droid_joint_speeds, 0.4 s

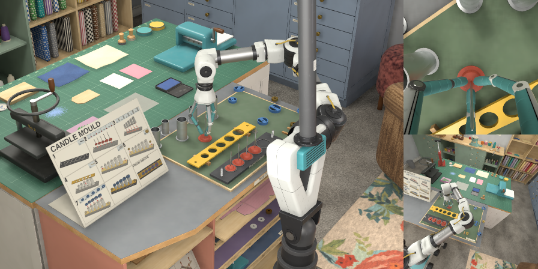R joints 116 43 -110 91 -76 83 15, 576 -170 902, 0 0 -100, -87 -50 0, 13, tips 0 -13 199, 11 6 199, -11 7 199. Torso joints 255. Base. Camera -770 1438 2275, 54 -64 -55, -76 -65 1

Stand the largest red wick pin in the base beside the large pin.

[0.00, 0.00, 0.00, 0.00, 0.00, 0.00, 0.00, 0.99, 0.000, 0.018, 0.000, -0.014, -0.007, 0.000, 0.014, -0.009, 0.000, 0.000, 0.000, 0.000, 0.000]
